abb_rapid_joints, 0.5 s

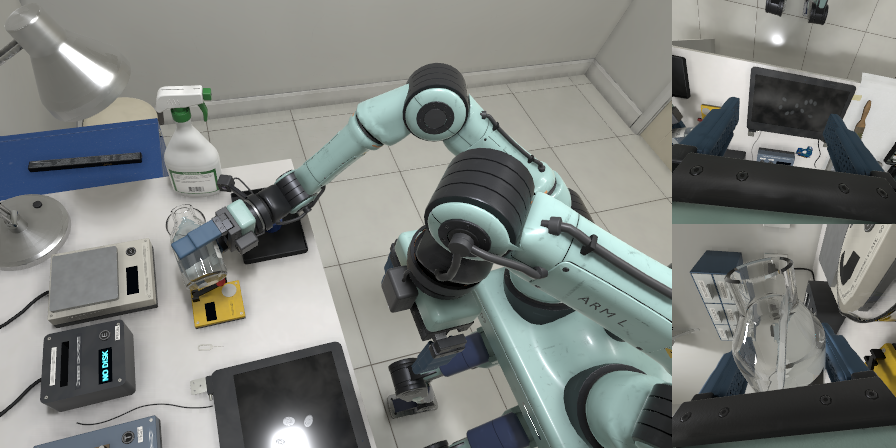R joints 18 32 -6 97 121 58 98, 554 -281 131, 92 39 -5, 4 -24 -97, 73. L joints -48 21 0 67 -21 99 44, 297 -24 327, 0 0 -100, 0 100 0, 94. Torso joints 228. Camera 478 134 814, -23 -51 -83, -96 27 10
T_ROB_R: MoveAbsJ [17.9,32.0,-5.5,96.5,121.1,57.5,98.1], vmax, fine, tool0;
T_ROB_R: g_MoveTo 73.2;
T_ROB_L: MoveAbsJ [-48.1,21.3,-0.5,67.1,-21.0,99.0,43.9], vmax, fine, tool0;
T_ROB_L: g_MoveTo 94.0;
Set_torso [227.5];

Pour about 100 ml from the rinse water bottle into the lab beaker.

T_ROB_R: MoveAbsJ [19.0,32.4,-4.3,96.2,121.1,58.8,103.8], vmax, fine, tool0;
T_ROB_R: g_MoveTo 62.9;
